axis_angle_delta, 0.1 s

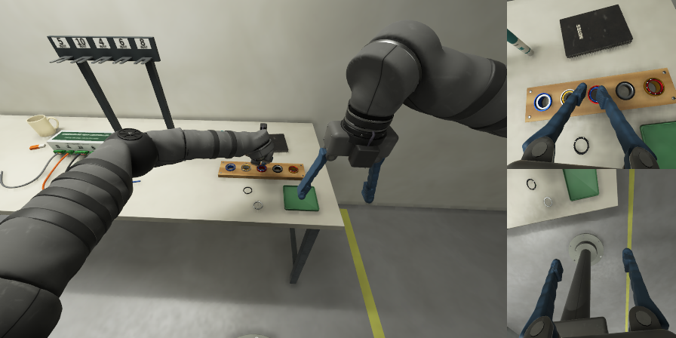R 388 -149 1100, 0 0 -100, 0 -100 0, 124. L 746 22 870, 61 -1 -79, -24 -96 -17, 21. Camera 102 6 1431, 72 5 -69, 7 -100 0

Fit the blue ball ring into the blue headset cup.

right position: 0.0 0.0 0.0; rotation: 0.95 0.32 -0.02 0.1
left position: 0.7 -0.1 -0.5; rotation: -0.39 -0.89 -0.24 0.4
